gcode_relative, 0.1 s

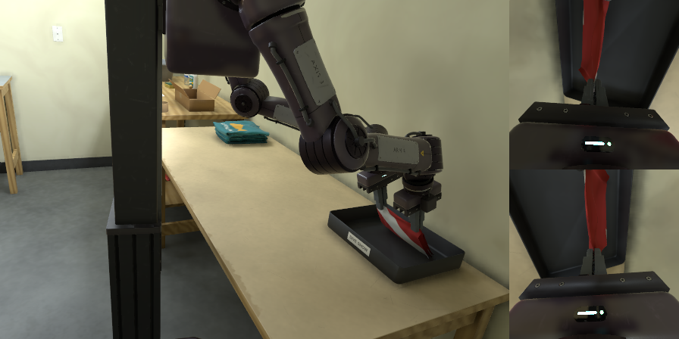R 589 -102 902, 32 10 -94, 93 17 33, 2. L 565 26 901, 34 2 -94, -92 -18 -34, 2. Base. Camera -60 -819 1346, 25 90 -36, 97 -24 9

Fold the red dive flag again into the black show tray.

T1 G91 G1 X-4.6 Y-1.0 Z-4.5 A0.0 B0.0 C0.0 S0.0
T2 G91 G1 X-3.9 Y-0.1 Z-3.6 A0.0 B0.0 C0.0 S0.2
